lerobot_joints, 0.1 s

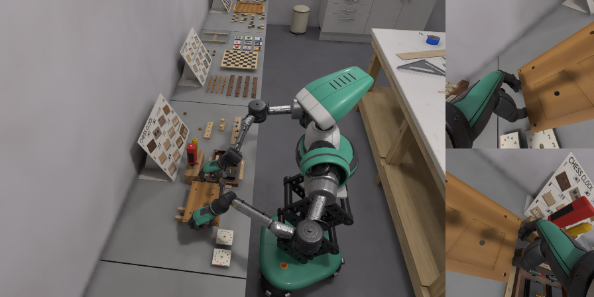R joints 91 1 -93 81 48 -86 89, 528 118 948, 2 -1 -100, 99 -13 2, 45, tips 13 17 124, 23 77 125, 7 77 125, -10 40 66, -21 39 60. L joints 61 79 -59 110 57 -61 44, 523 373 950, 1 2 -100, -99 -14 -1, 45, tips 13 -17 124, 22 -77 126, 6 -77 125, -10 -40 66, -21 -39 60. Torso joints 267. Base. Camera 334 1166 2155, 9 -73 -68, -99 -13 1
{"right_j1.pos": 91.1, "right_j2.pos": 1.3, "right_j3.pos": -92.5, "right_j4.pos": 80.6, "right_j5.pos": 47.5, "right_j6.pos": -85.9, "right_j7.pos": 89.3, "right_grip.pos": 46, "right_thumb_x.pos": 12.7, "right_thumb_y.pos": 17.1, "right_thumb_z.pos": 124.2, "right_index_x.pos": 23.1, "right_index_y.pos": 76.6, "right_index_z.pos": 125.4, "right_middle_x.pos": 6.5, "right_middle_y.pos": 76.6, "right_middle_z.pos": 125.4, "right_ring_x.pos": -9.7, "right_ring_y.pos": 40.3, "right_ring_z.pos": 65.9, "right_little_x.pos": -21.0, "right_little_y.pos": 38.8, "right_little_z.pos": 59.8, "left_j1.pos": 61.4, "left_j2.pos": 78.9, "left_j3.pos": -59.4, "left_j4.pos": 109.6, "left_j5.pos": 57.1, "left_j6.pos": -60.6, "left_j7.pos": 44.1, "left_grip.pos": 47, "left_thumb_x.pos": 12.8, "left_thumb_y.pos": -16.8, "left_thumb_z.pos": 124.1, "left_index_x.pos": 22.4, "left_index_y.pos": -76.9, "left_index_z.pos": 125.8, "left_middle_x.pos": 6.1, "left_middle_y.pos": -77.0, "left_middle_z.pos": 125.3, "left_ring_x.pos": -9.7, "left_ring_y.pos": -39.8, "left_ring_z.pos": 65.9, "left_little_x.pos": -21.4, "left_little_y.pos": -39.2, "left_little_z.pos": 59.6, "t1.pos": 267.1, "forward.pos": 0.0, "left.pos": 0.0, "turn_left.pos": 0.0}

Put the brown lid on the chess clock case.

{"right_j1.pos": 92.6, "right_j2.pos": 10.8, "right_j3.pos": -92.7, "right_j4.pos": 92.6, "right_j5.pos": 48.9, "right_j6.pos": -86.6, "right_j7.pos": 90.5, "right_grip.pos": 48, "right_thumb_x.pos": 25.2, "right_thumb_y.pos": 15.2, "right_thumb_z.pos": 124.3, "right_index_x.pos": 27.1, "right_index_y.pos": 76.1, "right_index_z.pos": 125.6, "right_middle_x.pos": 6.5, "right_middle_y.pos": 76.7, "right_middle_z.pos": 125.4, "right_ring_x.pos": -9.8, "right_ring_y.pos": 40.4, "right_ring_z.pos": 65.4, "right_little_x.pos": -21.2, "right_little_y.pos": 39.2, "right_little_z.pos": 59.5, "left_j1.pos": 63.1, "left_j2.pos": 74.7, "left_j3.pos": -60.4, "left_j4.pos": 116.1, "left_j5.pos": 53.6, "left_j6.pos": -66.8, "left_j7.pos": 51.4, "left_grip.pos": 48, "left_thumb_x.pos": 22.9, "left_thumb_y.pos": -14.8, "left_thumb_z.pos": 124.1, "left_index_x.pos": 28.2, "left_index_y.pos": -74.9, "left_index_z.pos": 124.8, "left_middle_x.pos": 6.0, "left_middle_y.pos": -77.0, "left_middle_z.pos": 125.2, "left_ring_x.pos": -9.8, "left_ring_y.pos": -40.5, "left_ring_z.pos": 65.4, "left_little_x.pos": -21.3, "left_little_y.pos": -39.2, "left_little_z.pos": 59.6, "t1.pos": 267.4, "forward.pos": 0.1, "left.pos": -0.1, "turn_left.pos": 0.0}
